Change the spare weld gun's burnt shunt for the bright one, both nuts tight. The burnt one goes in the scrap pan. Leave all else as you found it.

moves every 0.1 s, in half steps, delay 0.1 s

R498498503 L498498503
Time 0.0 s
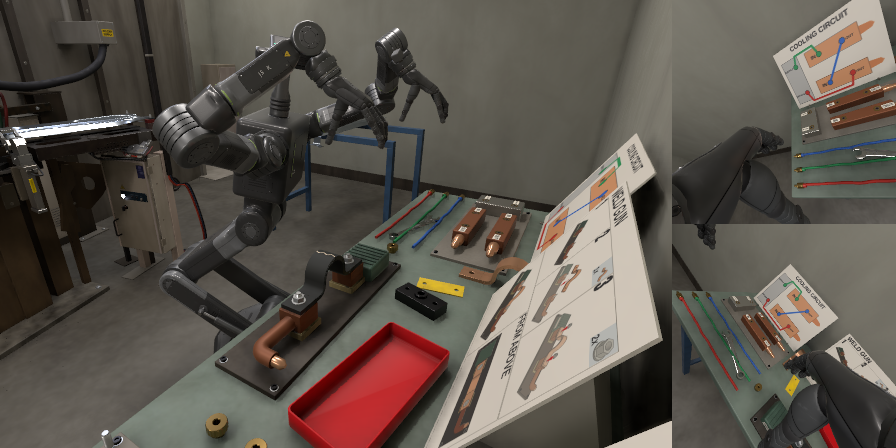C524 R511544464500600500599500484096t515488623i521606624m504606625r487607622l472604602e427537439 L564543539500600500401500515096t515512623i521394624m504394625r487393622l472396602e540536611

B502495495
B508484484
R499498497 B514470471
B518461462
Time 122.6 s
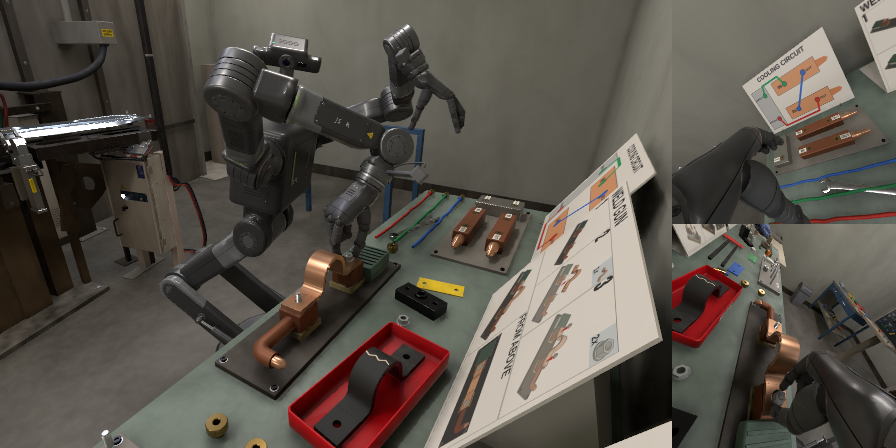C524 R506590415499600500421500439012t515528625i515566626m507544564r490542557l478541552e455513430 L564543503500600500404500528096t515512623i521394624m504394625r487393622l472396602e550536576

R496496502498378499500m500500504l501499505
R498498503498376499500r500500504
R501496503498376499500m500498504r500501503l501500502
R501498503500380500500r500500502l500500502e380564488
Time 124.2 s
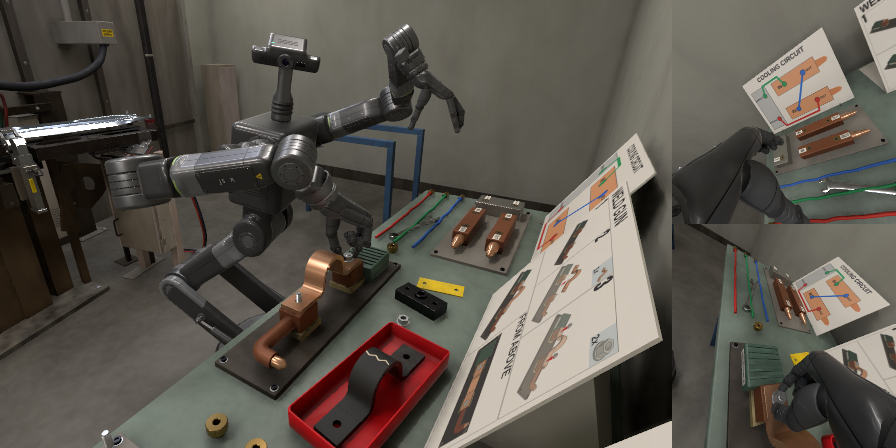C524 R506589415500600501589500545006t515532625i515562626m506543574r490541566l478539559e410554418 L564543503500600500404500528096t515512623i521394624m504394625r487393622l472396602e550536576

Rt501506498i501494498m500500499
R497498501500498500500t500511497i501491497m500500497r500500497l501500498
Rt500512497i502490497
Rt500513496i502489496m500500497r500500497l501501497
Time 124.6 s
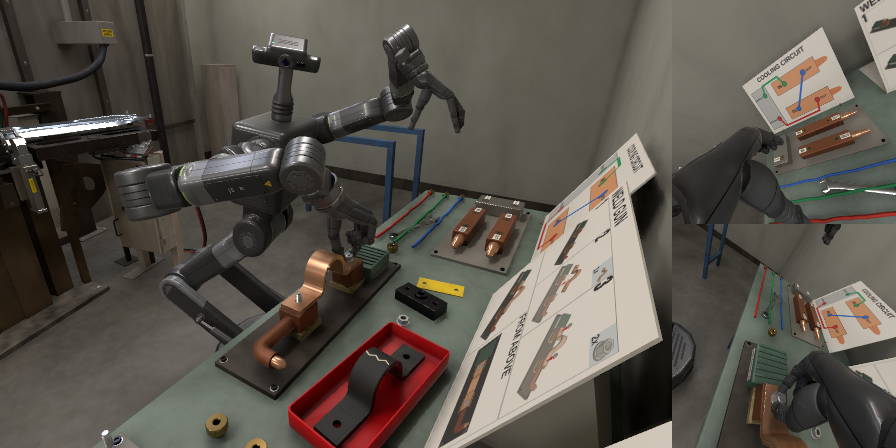C524 R506589415501600501582499558004t515533624i516560625m506543572r490541564l479539558e415558416 L564543503500600500404500528096t515512623i521394624m504394625r487393622l472396602e550536577

Rm500500497r500500497
R498496503499508502500m500500497l501500498
R498496503499546502500m500500497r500500497l500500498
R499496502499588502500e445460531
R498496503498608499500m500500497r500501497l500500498e438440541
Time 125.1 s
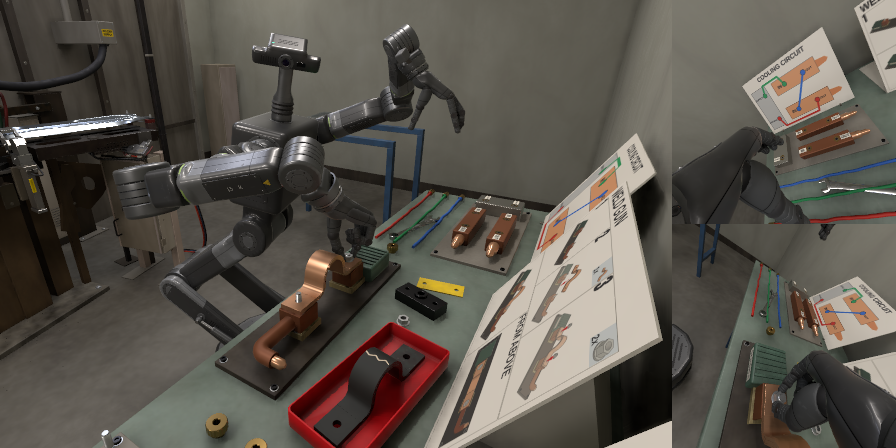C524 R506590415500600500587500549004t515533624i516560625m506544569r490541561l479540555e413556417 L564543502500600500404500528096t515512623i521394624m504394625r487393622l472396602e550536577

R497496501498606499500e453420544
R497496501498602499500m500500497r500501497l500501498e479382553
R499496502498596499500e504376550
R499496502498594499500t502511497i501488496m500501498r500501498
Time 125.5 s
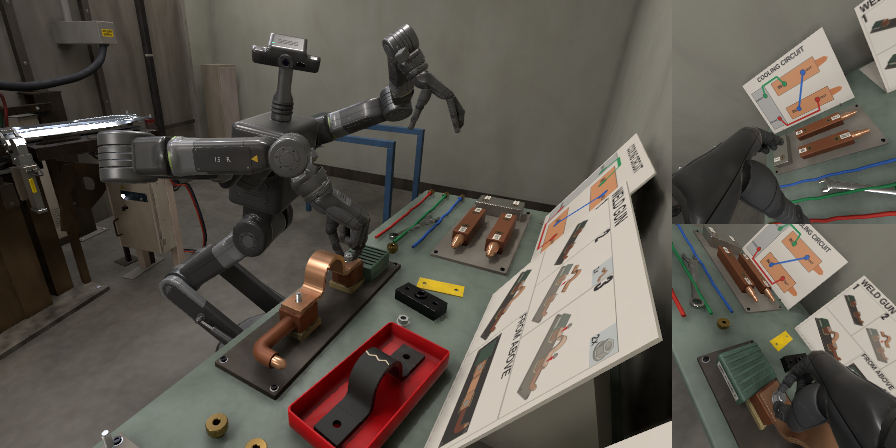C524 R506589415500600500598501481003t514534624i516561625m506544566r490541558l479540552e404541425 L564543503500600500404500528096t515512623i521394624m504394625r487393622l472396602e550536576

R499498502500594500500
R497498501500598500500t503511497m500501498r500501499l500501499e556454498
R497496501500604500500
R497496501498612499500
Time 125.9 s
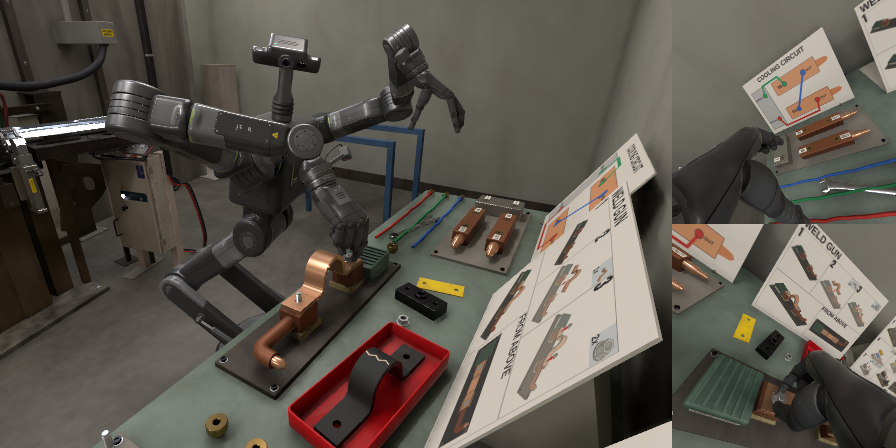C524 R506590415500600501568501427004t514534624i515561625m506545563r490542556l478541551e411525429 L564543503500600500404500528096t515512623i521394624m504394625r487393622l472396602e550536576

R496496502497620501500
R498496503499622502500
R498496503500622500500e624466505
R498496503500622500500
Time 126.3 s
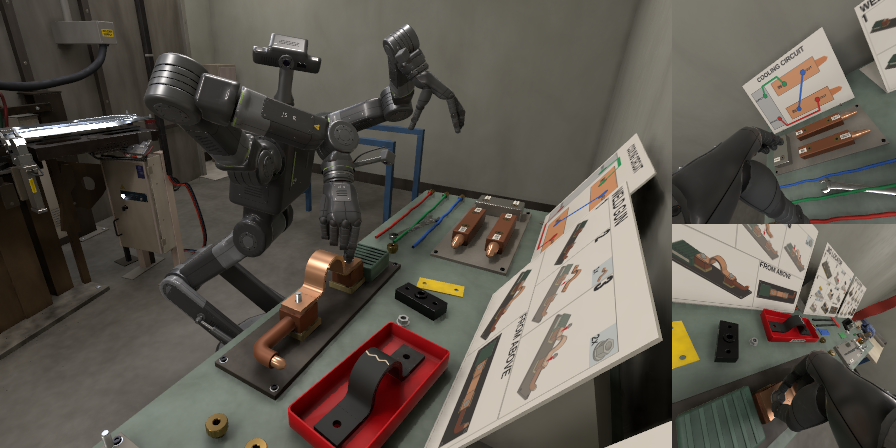C524 R506590415500600500497500400004t516533624i516560625m506545562r490543556l478542551e433514430 L564543503500600500404500528096t515512623i521394624m504394625r487393622l472396602e550536576

R496496502500622500500
R498496503500622500500
R498496503500604500500t500506498i501494498
R498496503500564500500t500501500i500499500
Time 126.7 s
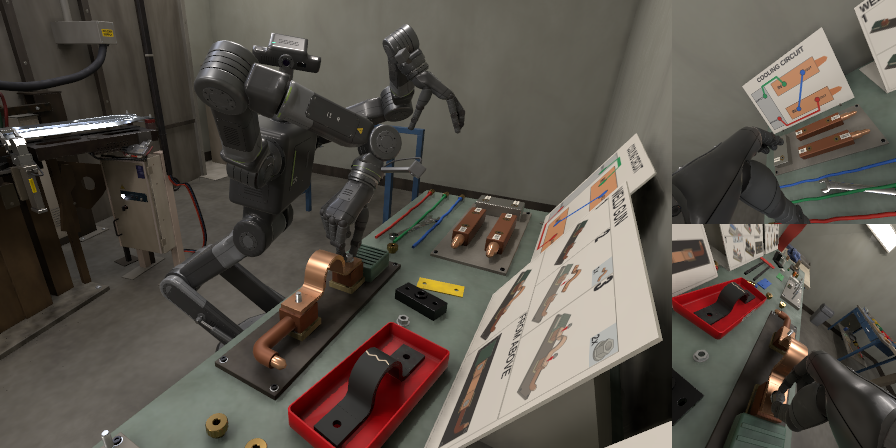C524 R506590415500600500425500433004t516533624i516560625m506545562r490543556l478542551e453510432 L564543502500600500404500528096t515512623i521394624m504394625r487393622l472396602e550536576

R498496503500526500500t500499500i500501500
Rt500499500i500501500
Rt500498500i499502500
Rt500498500i499502500
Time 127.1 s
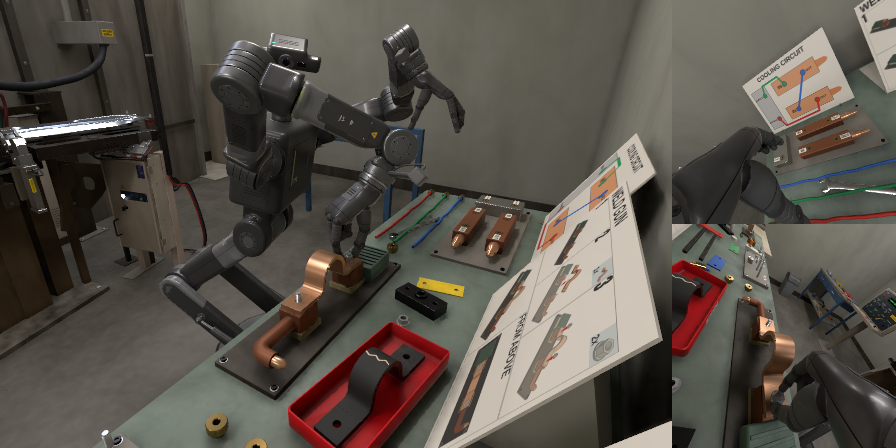C524 R506589415500600500409500458007t515531625i516562625m506545562r490543556l478542551e458510433 L564543503500600500404500528096t515512623i521394624m504394625r487393622l472396602e550536576

R499498502500478500500t500497500i500503500
R499498502501436498500t500497500m500500502r500498502l500499501
R496496502501398498500m500499507r500498506l501498505
R496496502500380500500i500501500m500499505r500499505l501499504
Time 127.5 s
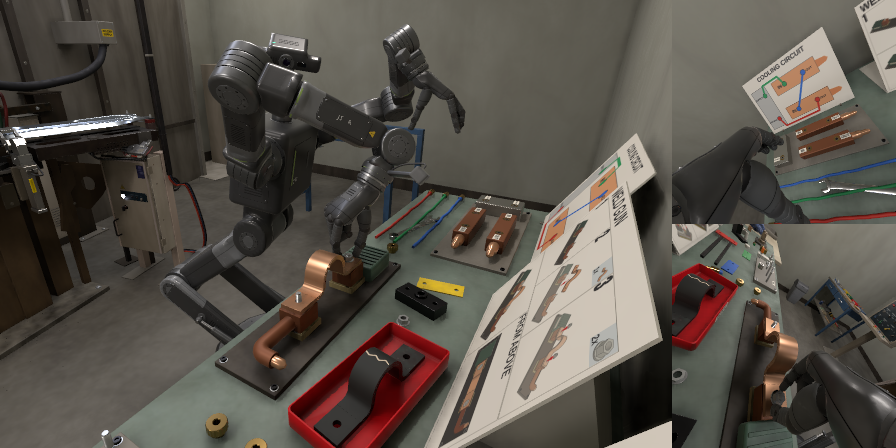C524 R506590415499600500418500443012t515528625i515565625m506545563r490542556l478542551e455510433 L564543503500600500404500528096t515512623i521394624m504394625r487393622l472396602e550536576

R498496503498376499500m500499507r500500503l501498504
R501498503498376499500m500500505r500501504l501498503
R501498503500380500500m500500505
R498498503500382500500r500500502l500500502e375582478
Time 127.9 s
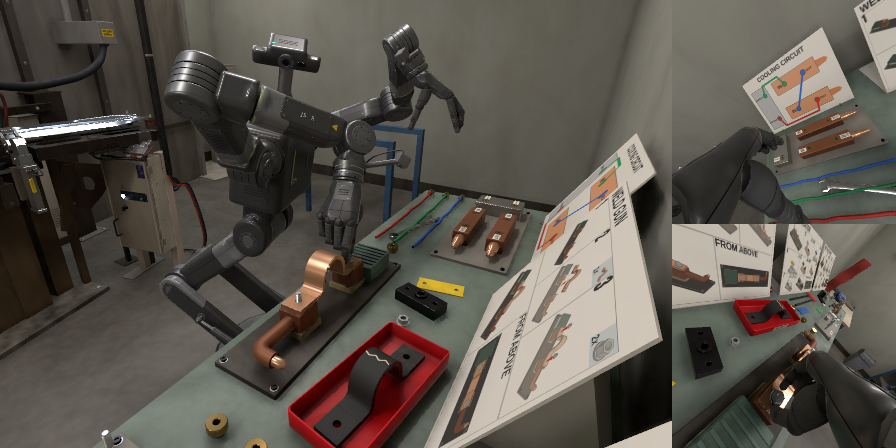C524 R506589415500600500495500400012t515527625i515566626m506544572r490541563l479538557e429520426 L564543503500600500404500528096t515512623i521394624m504394625r487393622l472396602e550536576

R498498503498388499500m500500502r500500502
R500496504498392499500r500499501e399560507
R500496504498394499500r500499501l500501501
R499496502498400499500r500499501
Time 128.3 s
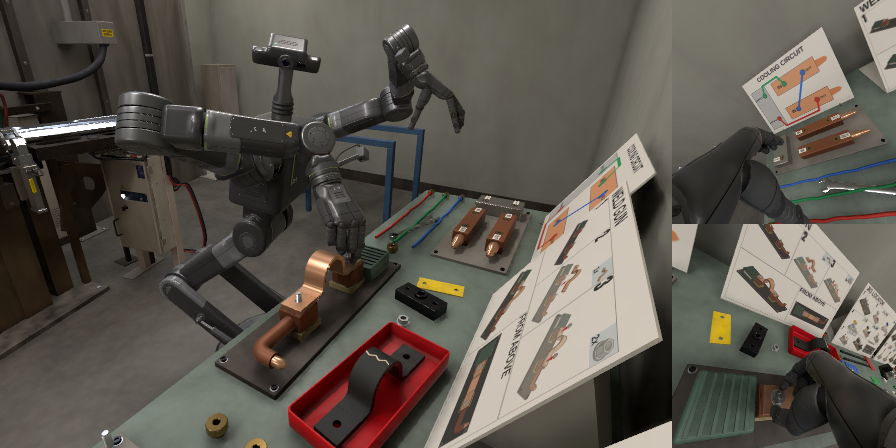C524 R506590415500600501558501418012t515527625i515566626m506543574r490541565l479538558e413531425 L564543503500600500404500528096t515512623i521394624m504394625r487393622l472396602e550536576

R497496501498406499500
R498496499500406500500e477574483
R500496500500404500500e497596467
R501498503500398500500t500502500i500499500
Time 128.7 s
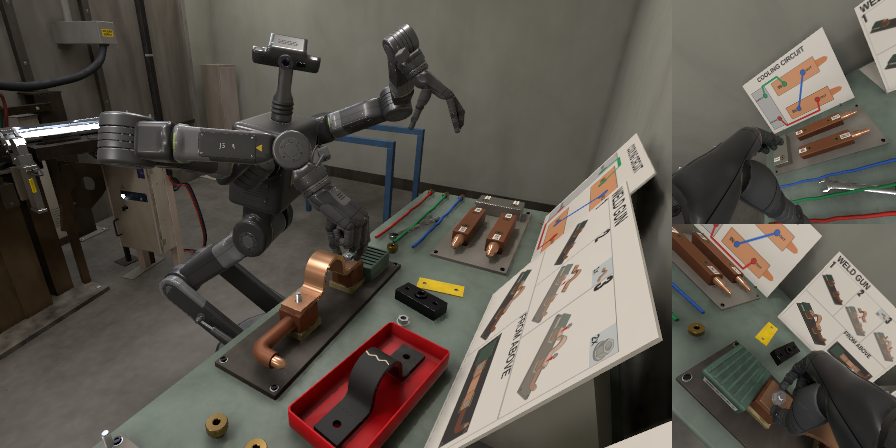C524 R505589415500600500595500470012t515527625i515566626m506543574r490540566l478539559e404540426 L564543503500600500404500528096t515512623i521394624m504394625r487393622l472396602e550536576

R499498502497390501500t500506500i500495500
R498498503497386501500
R500496504498410499500t500505500i500494500
R501496503500454500500i501494500
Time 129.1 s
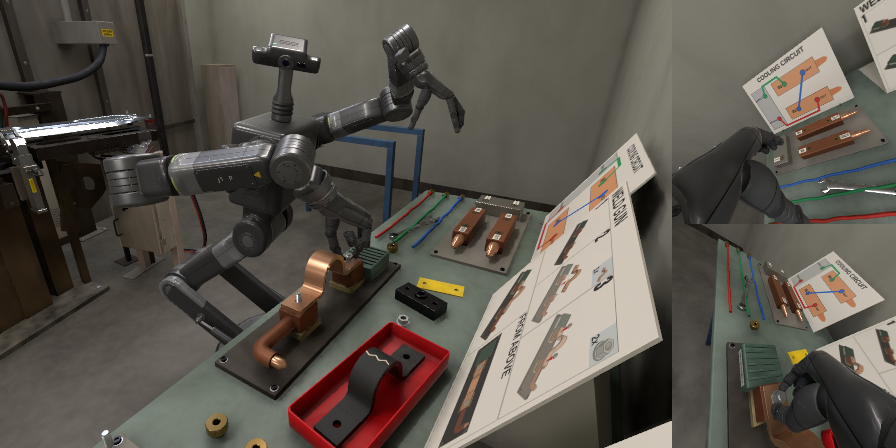C524 R506589415500600500592500540006t515532625i515563626m506543574r490540566l479539559e410555418 L564543503500600500404500528096t515512623i521394624m504394625r487393622l472396602e550536576

R499496502500486500500t500501500i501494500
Rt500506498i501495498
Rt500511497i501492497m500500497r500501498l500500498
Rt500515495i501489495r500500497l501500497
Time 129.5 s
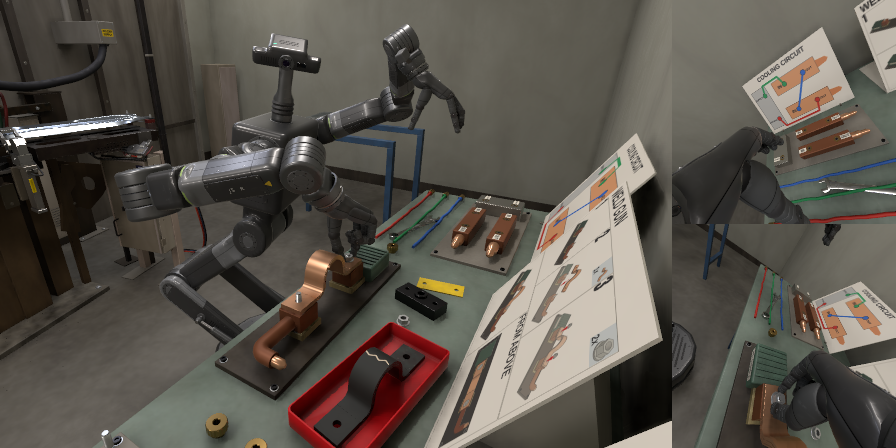C524 R506589416501600500581499558005t516531625i516560626m506544574r490540566l478539559e415558416 L564543503500600500404500528096t515512623i521394624m504394625r487393622l472396602e550536576

Rt500513496i502488496m500500497
R499496502500514500500m500500497r500500497l501501498
R499498502499556502500m500500497r500500497l501500498
R499498502499594502500m500500497l500500498
